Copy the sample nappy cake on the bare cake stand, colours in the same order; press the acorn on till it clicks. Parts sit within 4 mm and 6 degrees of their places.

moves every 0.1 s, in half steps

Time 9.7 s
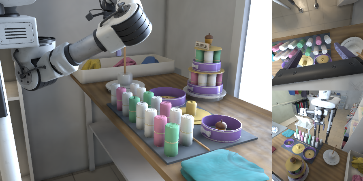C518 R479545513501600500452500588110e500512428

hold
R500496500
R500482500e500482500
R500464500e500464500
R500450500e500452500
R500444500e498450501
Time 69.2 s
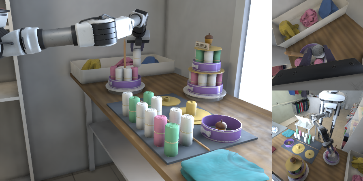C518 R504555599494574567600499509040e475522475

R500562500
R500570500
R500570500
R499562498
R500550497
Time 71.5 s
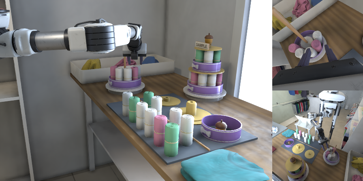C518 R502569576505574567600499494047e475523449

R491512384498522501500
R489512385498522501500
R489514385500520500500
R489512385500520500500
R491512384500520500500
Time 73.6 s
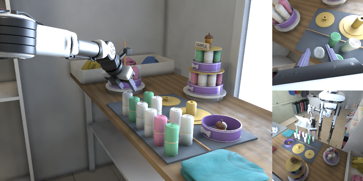C518 R497581503534575557587499450051e438516390

R500532500
R500528500
R500516500
hold
hold
R500500500500500500479
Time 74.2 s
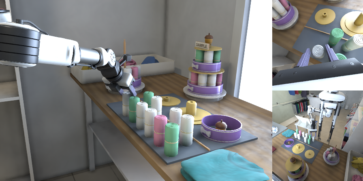C518 R497586503534575557587499450051e439520390

hold
hold
hold
hold
hold
R501484502
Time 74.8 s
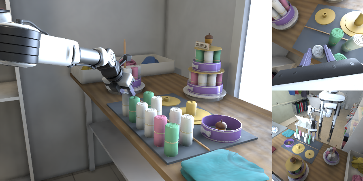C518 R497586503534575557587499450040e439520390

R501464512500496500500
R501450539500488500500
R503444569500482500500
R503444591500476500500
R504446598500474500500
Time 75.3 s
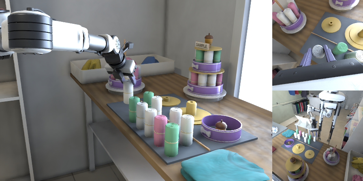C518 R497574516527575561592499460040e447514398

R502450602500472500500
R502452602502472499500
R502452602502472499500
R503450601502472499500
R503450601500472500500
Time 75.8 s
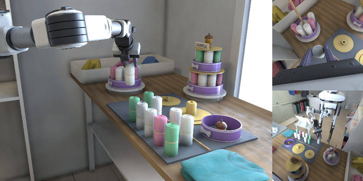C518 R497563539513574565598499482040e462514417

R503452601500472500500
R502452602500474500500
R502452602502474499500
R503452601502472499500
R503452601502472499500
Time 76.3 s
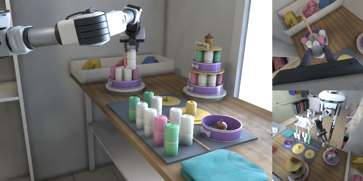C518 R498549568495574567600499509040e473516443

R503452601500474500500
R502452599500474500500
R503452601502472499500
R503458601500472497500
R503474601500474497500
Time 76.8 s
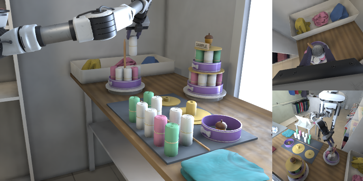C518 R498537593478574563594499534040e474515476

R503492596502476499500
R502534572500482500500
R502574540500490500500
R504582512
R503564500
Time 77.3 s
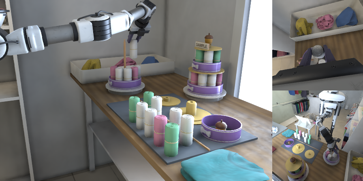C518 R498547609469574560588499547040e469521498

R502532499
R500512500
R500502500
hold
hold
R498508501
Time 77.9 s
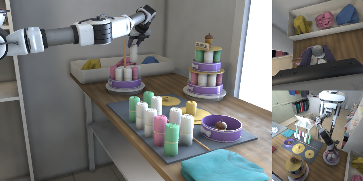C518 R498551609470574560589499546040e469523497

R497516502
R498526501
R500530500
R502544499
R500558500
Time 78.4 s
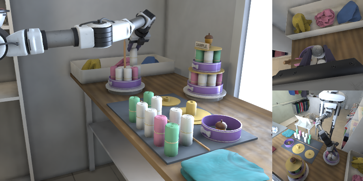C518 R498558609470574560589499546040e470526497

R499570498
R499570498
R500564500
R500556500498500501500
R500544500
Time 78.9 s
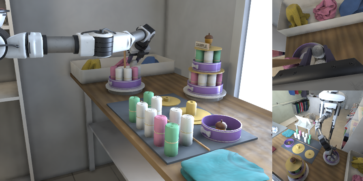C518 R498573609470574560589499546040e470535496

R500532500500500500510
R500516500500500500507
hold
R500504500500500500500
hold
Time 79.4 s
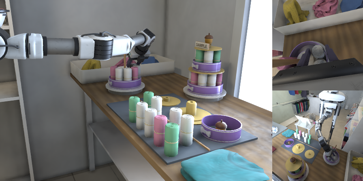C518 R498579609469574560589499546047e470537496

hold
hold
hold
hold
R500480500
R504460499500500500504
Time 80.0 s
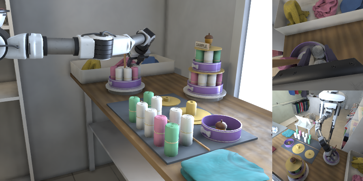C518 R498576609469574560589499546047e470537496

R524444493500508500500
R545444480500518500500
R552464453500528500500
R544488427500534500500
R533506405500538500500e531488365
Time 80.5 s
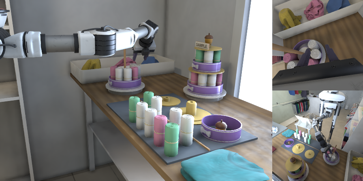C518 R508568598483574565596499527051e474531484

R523506398500538500500
R516506392500538500500
R514506389501538502500
R513506387501538502500
R513506387500538500500
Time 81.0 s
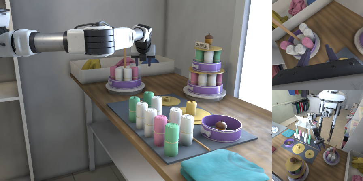C518 R513570570506574567600499493051e475525449

R513506387498538501500
R515506386498538501500
R515506386498538501500
R515506386500538500500
R515506386500538500500
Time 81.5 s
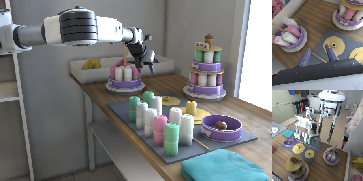C518 R516571541528574561592499460051e466514424

R513506385500540500500
R512506386498540501500e448460434
R512508386498538501500e447466440
R515506386500538500500e447480440
R513506385500538500500
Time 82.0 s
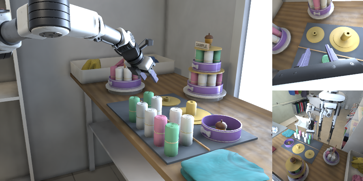C518 R520573512547574548572499431051e453505407

R512506383500540500500
R512508383498540501500
R512506383498538501500
R512506383500538500500e445498458
R512506383500538500500
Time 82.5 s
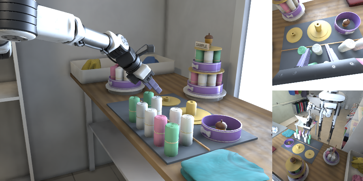C518 R523574481561574530545499411051e439506393

R511508384498540501500
R510508383498540501500
R510508383500538500500
R511506384500538500500e458504476
R508506391498536501500e466498483
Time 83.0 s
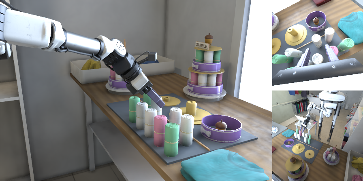C518 R525576452567574508513499401051e426508385

R506504412497528500500e475500489
R504504440500520500500e481502491
R502502469500512500500
hold
hold
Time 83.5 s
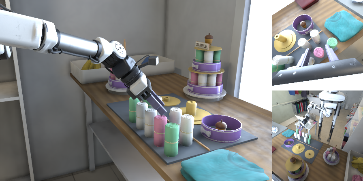C518 R526577441567574499500499400051e422508383

hold
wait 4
R501510502
R502522503
R502532503
R501534502
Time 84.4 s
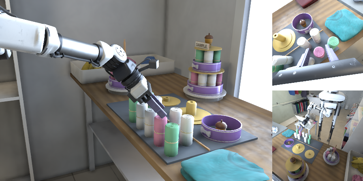C518 R526580441567574499500499400051e423510383

R498534501
R498528501
R499516498
hold
R500500500
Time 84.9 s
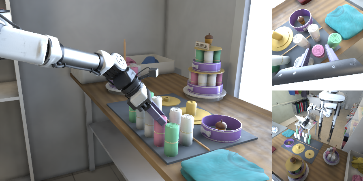C518 R526586441567574499500499400051e424515382

R500500500500498500479
hold
hold
hold
hold
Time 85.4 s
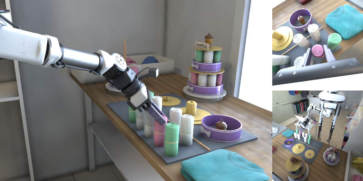C518 R526586441567574500501499400041e424515382

hold
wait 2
R500480500
R500456500
R501424502e490440510
R500402507e487434512
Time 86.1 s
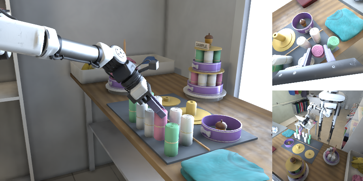C518 R526578441567574500501499400040e422509383

R500388520500502500500e489454508
R496392535e499474508
R492402557500502500500e519492513
R489416577497502500500e535484522
R487436595500504500500e558494533
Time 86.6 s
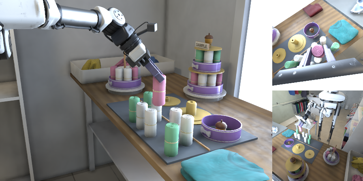C518 R524552453567574499499499400040e424501386

R487452603500504500500e572500542
R486470611500504500500
R484480615500504500500e583498561
R482488616500504500500e587508570
R482492616500504500500e583502578
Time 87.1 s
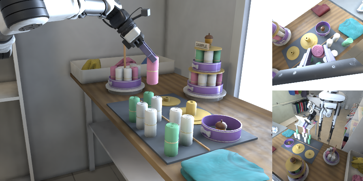C518 R520544481567574496495499400040e444501400

R484492615500504500500
R483490618500504500500
R483492618500504500500e572512601
R483492618500504500500e568518606
R482494616500504500500e556510610
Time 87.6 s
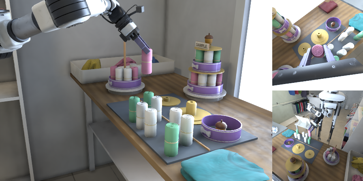C518 R516542511566575494492499400040e463501424

R482492616499504498500e542490617
R482492616500504500500e532490617
R483492618500504500500
R482492616
R482492616502504499500
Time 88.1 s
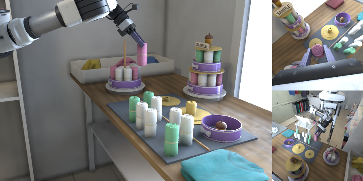C518 R511540541566575491488499401040e471499455

R482492616502504499500
R483492618502504499500
R483492618
R483492618499504498500
R482492616e462500623
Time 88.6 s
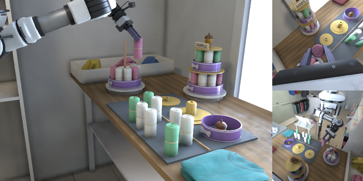C518 R507538567566575490485500401040e468500486

R480492617502504499500e454504621
R478492617e446510620
R471494614502504499500
R456496607
R447506597500502497500
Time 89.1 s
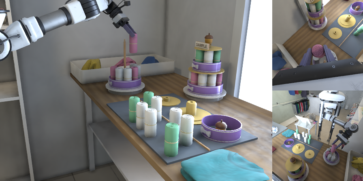C518 R499536599565575487480500402040e453503517

R450538575500502497500
R462572550
R479576525
R490558510
R498530501501500502500
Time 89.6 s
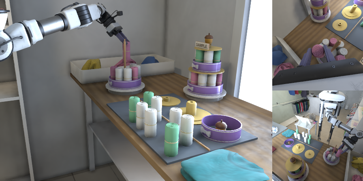C518 R491550611566574486479500402040e445511529

R500512500
hold
hold
R499510498
R499520498
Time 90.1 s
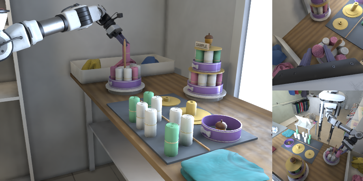C518 R490552611565575486479500402040e445512529

R502528499
R500534500
R500548500502502499500
R500562500
R500570500500500500500
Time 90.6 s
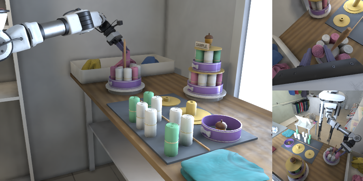C518 R491563611565574486478501402040e447517529

R500568500
R500560500
R500550500
R500536500
R500526500500500500510
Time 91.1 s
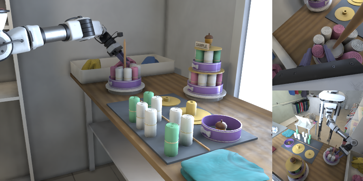C518 R491577611565574486478501402040e447524529

R500514500500500500507
hold
hold
hold
hold
